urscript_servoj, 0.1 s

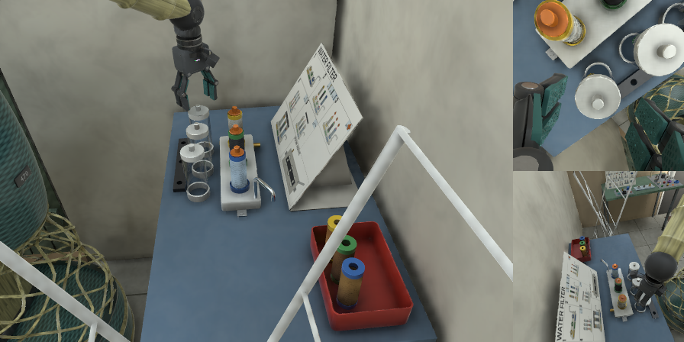R joints 149 -10 47 93 -18 -59 101, 600 250 187, -1 0 -100, -71 -70 0, 76. Torso joints 442. Camera 870 -713 721, -9 77 -63, 100 9 -3
servoj([2.6075, -0.1826, 0.8266, 1.6293, -0.3087, -1.0374, 1.7597])
rq_move(82)
set_torso([0.442])

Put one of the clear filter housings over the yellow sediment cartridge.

servoj([2.5986, -0.1908, 0.8201, 1.6351, -0.3094, -1.0198, 1.7599])
